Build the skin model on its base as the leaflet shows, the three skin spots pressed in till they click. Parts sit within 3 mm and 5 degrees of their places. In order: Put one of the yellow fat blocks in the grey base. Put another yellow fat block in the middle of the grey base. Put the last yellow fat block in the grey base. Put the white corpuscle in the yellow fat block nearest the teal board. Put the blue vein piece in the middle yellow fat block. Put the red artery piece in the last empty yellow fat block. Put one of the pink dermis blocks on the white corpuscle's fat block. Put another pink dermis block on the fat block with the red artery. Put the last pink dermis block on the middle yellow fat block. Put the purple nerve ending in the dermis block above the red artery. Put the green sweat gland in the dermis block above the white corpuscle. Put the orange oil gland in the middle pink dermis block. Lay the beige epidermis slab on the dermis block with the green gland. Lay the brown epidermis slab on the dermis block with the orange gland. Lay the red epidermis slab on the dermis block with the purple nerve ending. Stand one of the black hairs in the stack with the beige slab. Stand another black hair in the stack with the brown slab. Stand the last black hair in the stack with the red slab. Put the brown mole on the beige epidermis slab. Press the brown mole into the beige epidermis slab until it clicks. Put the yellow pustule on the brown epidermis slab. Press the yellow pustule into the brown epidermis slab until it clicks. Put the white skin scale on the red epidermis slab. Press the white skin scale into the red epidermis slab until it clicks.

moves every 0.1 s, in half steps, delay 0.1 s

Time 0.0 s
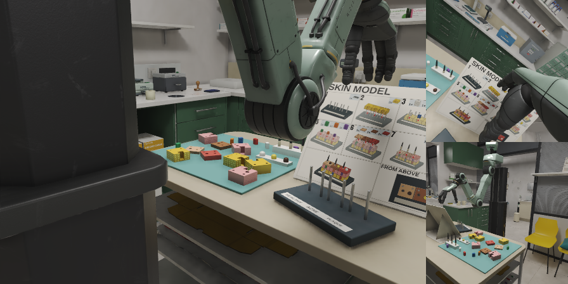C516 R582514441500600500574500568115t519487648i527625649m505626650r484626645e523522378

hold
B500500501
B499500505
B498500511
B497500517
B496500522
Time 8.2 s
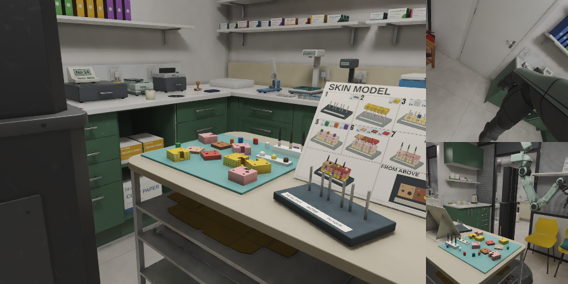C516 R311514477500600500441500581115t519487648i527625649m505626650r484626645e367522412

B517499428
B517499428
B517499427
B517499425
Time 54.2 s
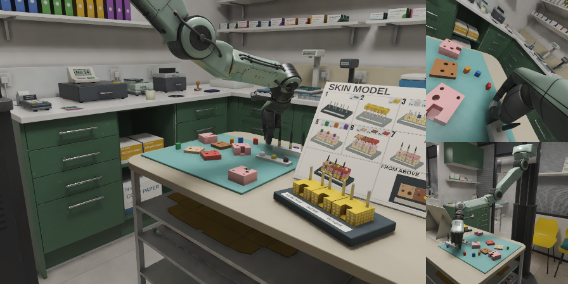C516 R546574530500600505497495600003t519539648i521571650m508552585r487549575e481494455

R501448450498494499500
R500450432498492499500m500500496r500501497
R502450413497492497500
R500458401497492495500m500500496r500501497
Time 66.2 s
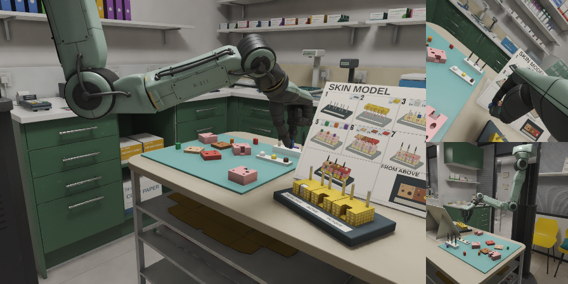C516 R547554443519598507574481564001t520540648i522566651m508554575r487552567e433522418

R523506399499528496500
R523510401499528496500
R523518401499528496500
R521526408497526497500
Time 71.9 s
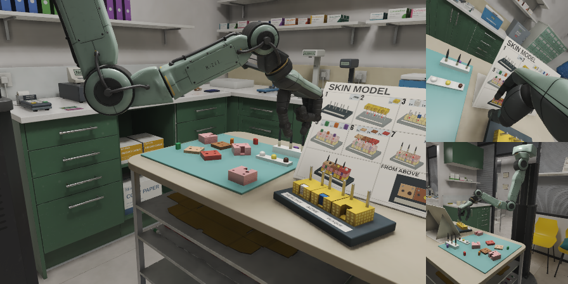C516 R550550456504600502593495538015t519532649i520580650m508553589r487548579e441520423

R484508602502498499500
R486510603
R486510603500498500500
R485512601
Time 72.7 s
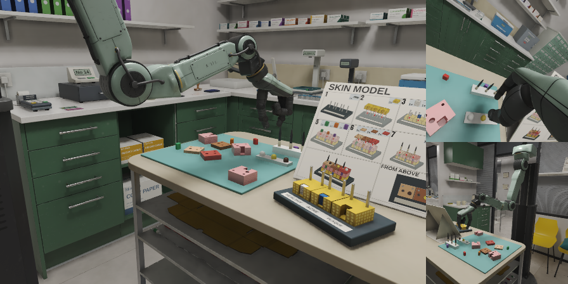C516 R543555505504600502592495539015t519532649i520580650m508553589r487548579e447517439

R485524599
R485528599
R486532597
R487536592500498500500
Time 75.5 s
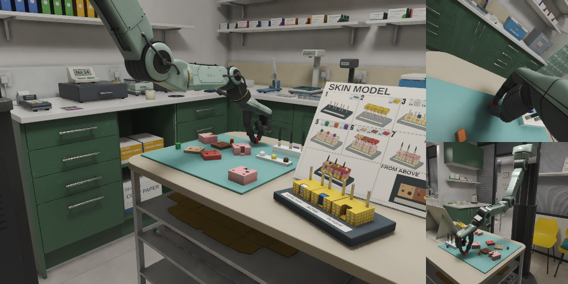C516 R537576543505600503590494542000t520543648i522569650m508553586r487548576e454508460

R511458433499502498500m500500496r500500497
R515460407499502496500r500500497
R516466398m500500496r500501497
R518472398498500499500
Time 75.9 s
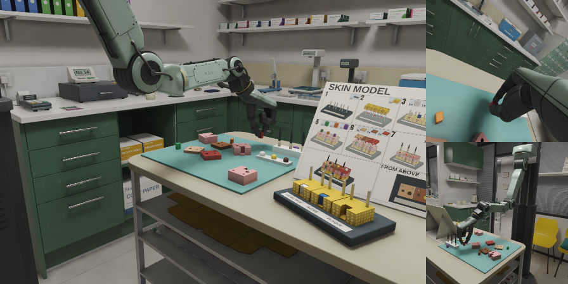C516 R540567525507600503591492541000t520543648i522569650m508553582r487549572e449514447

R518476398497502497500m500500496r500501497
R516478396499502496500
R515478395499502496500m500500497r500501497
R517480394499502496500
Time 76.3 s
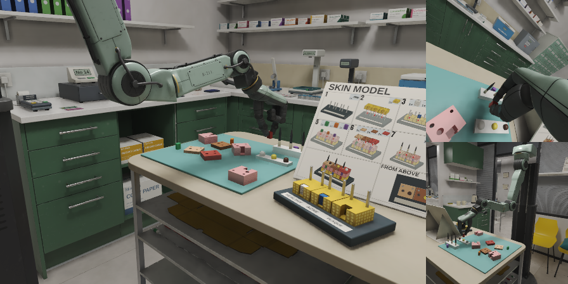C516 R544562502510599502591490540000t520543648i522569650m508553578r487550569e443519435

R517482394497500497500m500501498r500501498
R519482393497502497500
R518484396499502496500
R518486396499502496500
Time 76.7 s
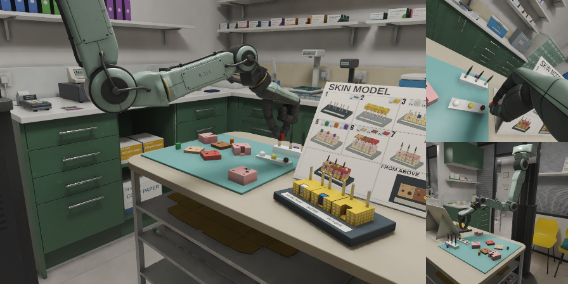C516 R548558479513599502591487540000t520543648i522569650m508554576r487551567e438521427

R517486394497502497500
R517488394497502497500
R518490396499502496500
R518492396499502496500
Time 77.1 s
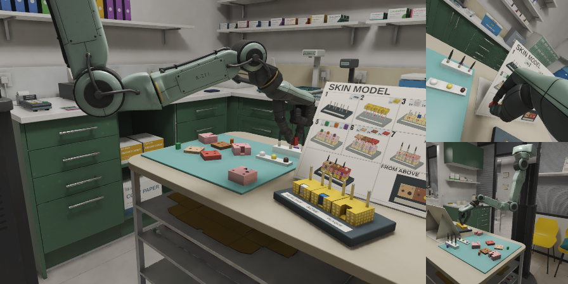C516 R552555458516599501591485539000t520543648i522569650m508554576r487551567e435522423

R517492394497502497500
R517494394497502497500
R517498394498502494500
R518502396
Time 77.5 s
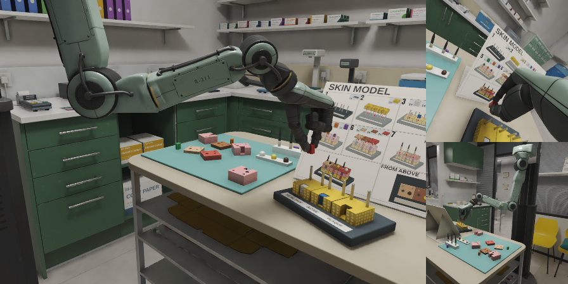C516 R556554431520598501591482538000t520543648i522569650m508554576r487551567e435522418

R516504396497502497500
R515510395497502497500
R518516396499502496500
R516526405499502496500
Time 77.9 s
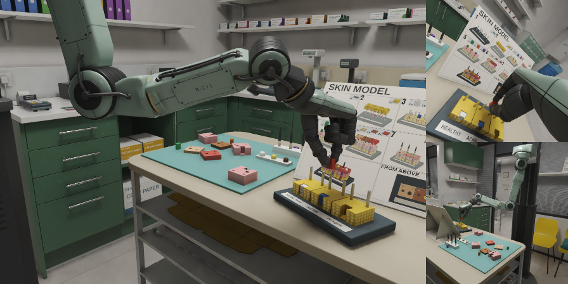C516 R559555411522598500590480538000t520543648i522569650m508554576r487551567e438521415

R514540420497502497500
R508544446
R504540474
R500528492
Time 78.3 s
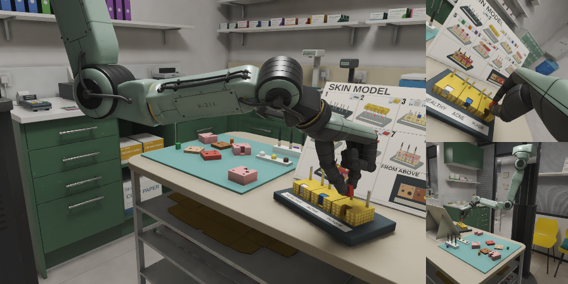C516 R562565395524597500590478537000t520543648i522569650m508554576r487551567e443520410

R500512500
hold
hold
hold
R496504499502500493500t502512496r499501500
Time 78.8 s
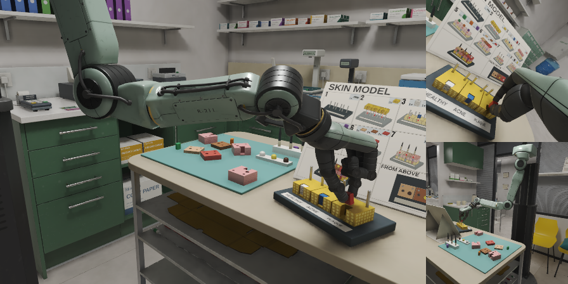C516 R562566395524597499590478537000t520543648i522569650m508554576r487551567e443520410

R494508500505498486500
R496510499503498489500
R498508501
R499506502504500501500
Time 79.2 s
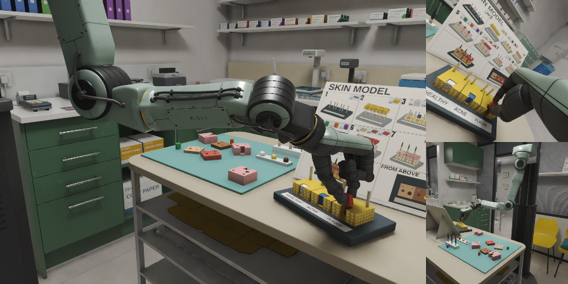C516 R562568395530595501588472537000t520544648i522569650m508554576r486552567e440521410

R499502504507500504500
R499500498512498507500
R500502494517498510500
R500502492513498509500
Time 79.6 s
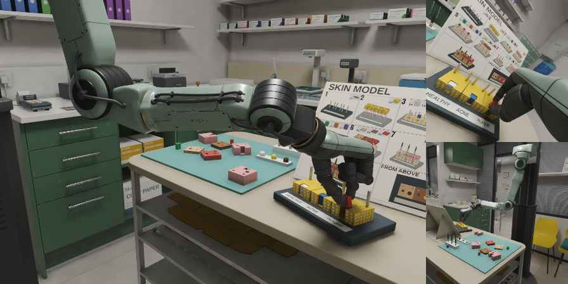C516 R561569395527596509589472536000t520544648i522569650m508554576r486552567e443520408

R498500494502500508500
R502500499495500512500
R507502504490500517500
R510504506489500520500
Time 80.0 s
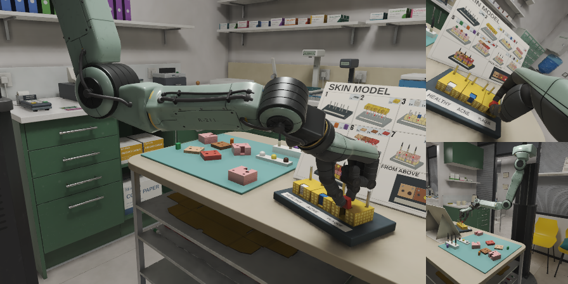C516 R561569394520597511591477536000t520544648i522570650m508554576r486552567e445519407

R509504504491500519500
R507502502495500512500
R502504501
hold
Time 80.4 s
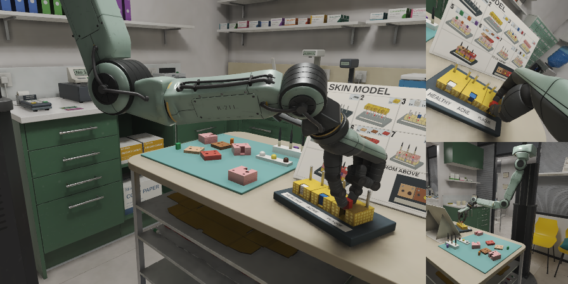C516 R563570395507600504593492537000t520544648i522570650m508554576r486552567e452517407

hold
hold
hold
Rt501508498i501492498
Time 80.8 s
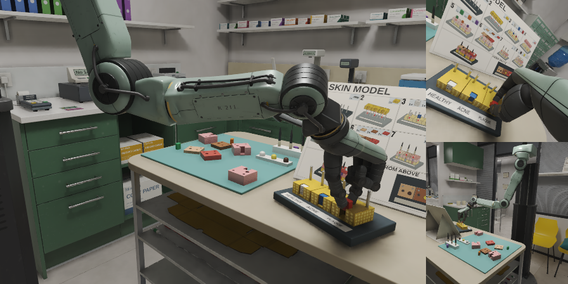C516 R563570395508600504593491537000t520544648i522570650m508554576r486552567e452517407

Rt500503499i500497499
Rt500499500i500501500
hold
Rt500499500i500501500
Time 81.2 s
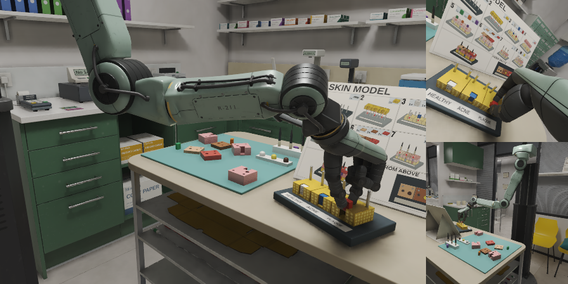C516 R563570395508600504593491537001t520542648i522571650m508554576r486552567e452517407

Ri500501500
Rt500497500i499503500
Rt500493500i499506500m500499503r500499503
Rm500498505r500499506
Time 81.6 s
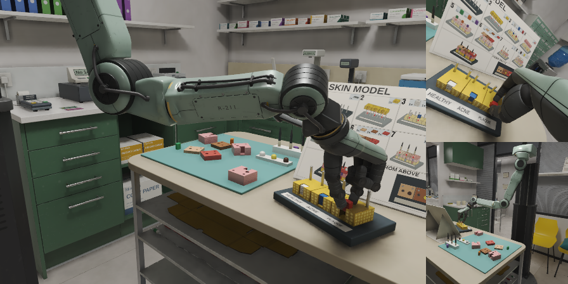C516 R563570395508600504593491537004t520540648i521573650m508554576r486552567e452517407

Rm500499509r501499506
Rr501499507
Rm500501505r501499506
R500496500m500500503r500498505
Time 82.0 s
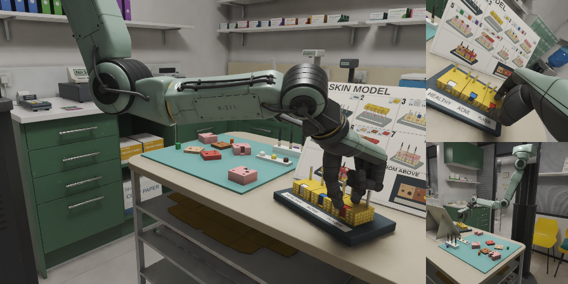C516 R563570395508600504593491537011t520535648i521578650m508553585r487550576e452517407

R500484500m500500503
R500470500
R500450500m500500503r500500501
R500438500
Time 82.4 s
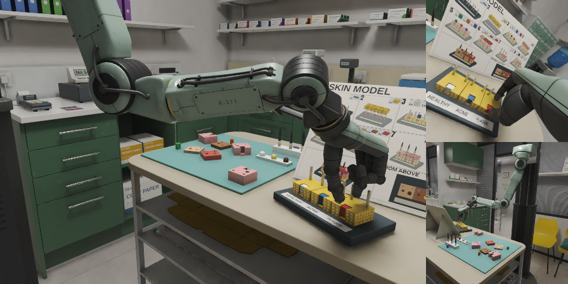C516 R563563395508600504593491537011t520535648i521578650m508552588r487548579e452517407

R500454500
hold
R501508502
R501518502
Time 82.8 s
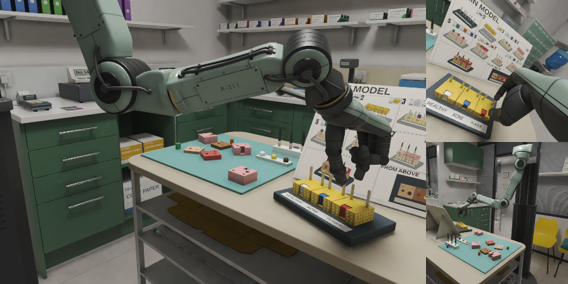C516 R563558395508600504593491537011t520535648i521578650m508552590r487549580e452517406

R500514500
hold
hold
hold
Rt500498501i500502501m500500501
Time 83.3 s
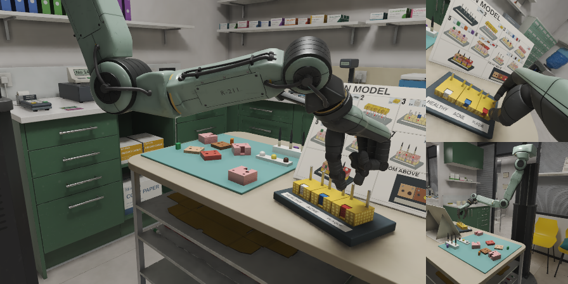C516 R563560395508600504593491537011t520535648i521578650m508552590r487549580e452517406

Rt499489502i500514502m499501511
Rt499472503i502529503m498517541
Rt500463501i506537500m496550556
Rt501464497i508532497m498567546
Rt501477496i508520496m502551521
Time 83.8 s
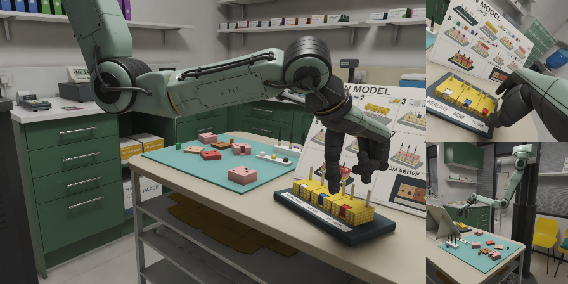C516 R563560395508600504593491537074t519503651i524611653m505580640r487549580e452517406

Rm503528502
Rm503513499
hold
hold
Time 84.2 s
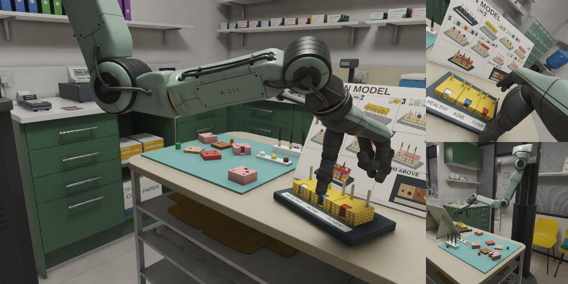C516 R563560395508600504593491537115t520487647i530624650m508624650r487549580e452517406

R499498502t500503501i501500500m500499500
R494490516500496500500t500508501i500497500m500495500
R488482532498490501500t500512501i500493500m500491500
R478480558498482501500t500513500i500491499m500489500
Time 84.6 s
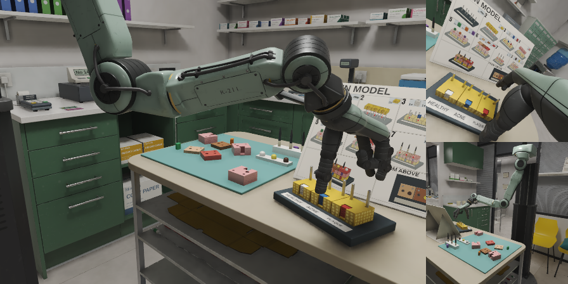C516 R562559397508600504592491539110t520492649i530620651m508623649r487549580e451517407

R470484582501474502500t500511500i500493499m500489500
R466490596501472502500t500511500i500493499m500489500
R464496599499470502500t500506500i500492500m500489500
R464500599499470502500t500505500i500495500m500495500
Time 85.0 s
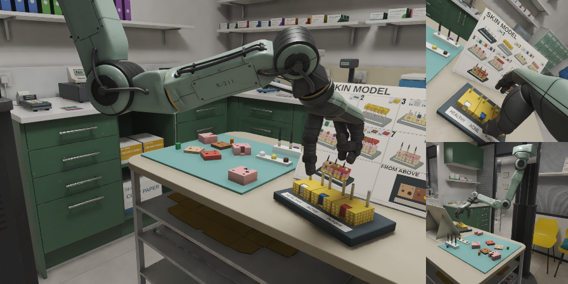C516 R555556416506600504583493556084t520507649i530610650m508609649r487549580e447519412

R464504599501470502500i500495500m500495500
R466504598501470502500t500502500i500499500m500499500
R464506599501470502500t500506500i500497500m500497500r500500498
R464506599501470502500t500501500i500498500m500499500r500499500
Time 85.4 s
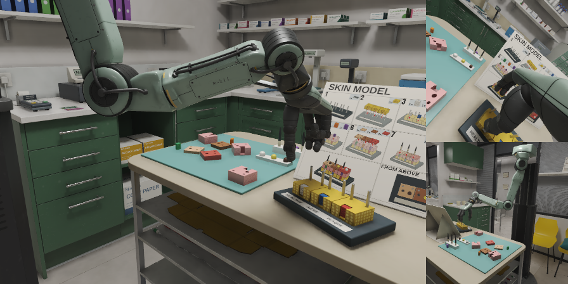C516 R547556437504600504568495573075t520510649i530605650m508603650r487549580e444520417

R464506599501470502500t500503500i500497500m500498500r500500499
R464508599499470502500t500497500m500500501r500500501
R466510598499470502500t500498500
R466510598501470502500
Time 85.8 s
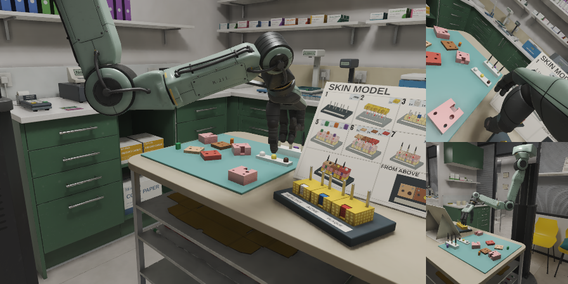C516 R539558459502600502549497587071t520512649i530602650m508602650r487548579e444520421

R466512598500470500500
R464514599500470500500m500500499
R464514599501470502500
R466516596501470502500
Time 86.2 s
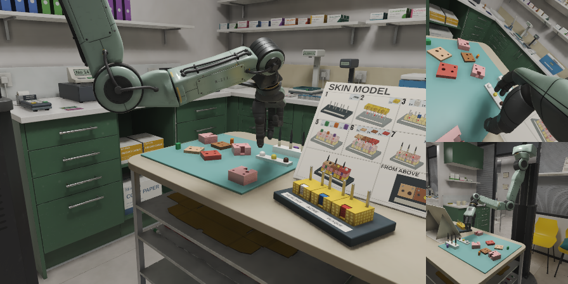C516 R531561481501600501527499596072t520511649i530602650m508602650r487548580e446519427

R466518598500470500500
R466520596500472500500
R467522594500472500500
R469526585500474500500
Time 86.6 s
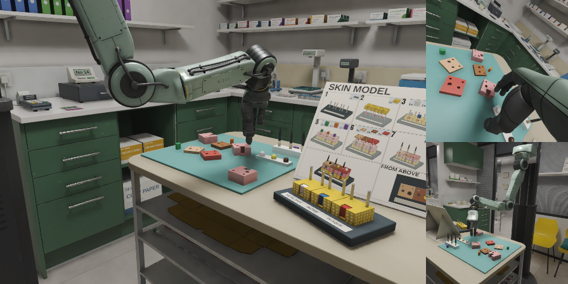C516 R523565503500600500505500600073t520511649i530602650m508602649r487548580e451517435

R474528573502478499500
R484530548502486499500
R492528523502494499500
R498516509
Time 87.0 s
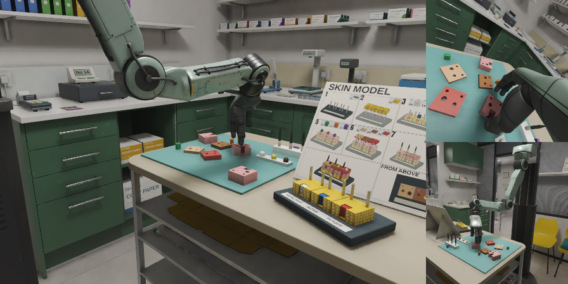C516 R518572516500600499491501600073t520511649i530602650m508602649r487548580e453515440

R501504502
hold
R500500500500500500500
R500502500t500502500i500498500m500498500
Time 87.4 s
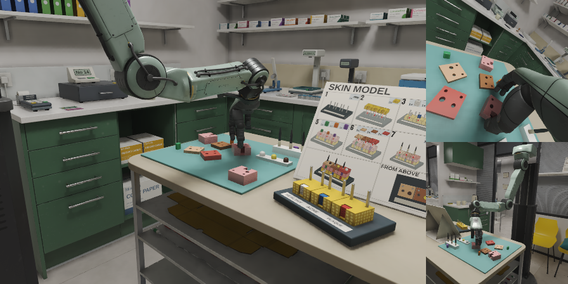C516 R518573517501600500490500600073t520511649i530602650m508602649r487548580e453515440

R502514499t500505500i500495500m500495500
R502526499501500502500
R502524499t500505500i500495500m500495500
R502518499t500504500i500495500m500495500
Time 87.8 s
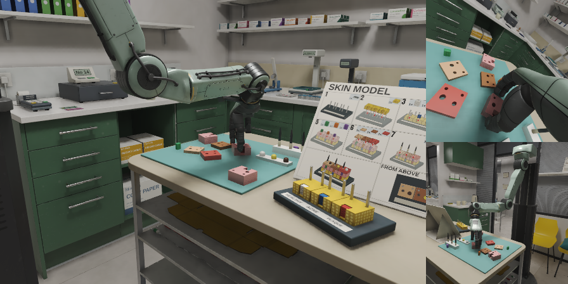C516 R518577517500600500490500600064t520515649i530598650m508598650r487548580e454514440

R500510500t500504500i500495500m500495500
Rt500504500i500495500m500495500
Rt500504500i500495500m500495500
Rt500504500i500495500m500495500
